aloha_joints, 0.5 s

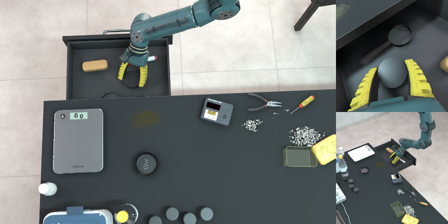R joints 84 -20 11 79 43 -57 97, 115 -264 18, 60 -25 -76, -38 -93 0, 61. Torso joints 387. Base. Camera 555 -144 1339, -23 1 -97, 4 100 0
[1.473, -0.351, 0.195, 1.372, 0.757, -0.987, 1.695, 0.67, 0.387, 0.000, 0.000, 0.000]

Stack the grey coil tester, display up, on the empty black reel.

[1.473, -0.352, 0.196, 1.372, 0.754, -0.991, 1.700, 0.91, 0.387, 0.000, 0.000, 0.000]
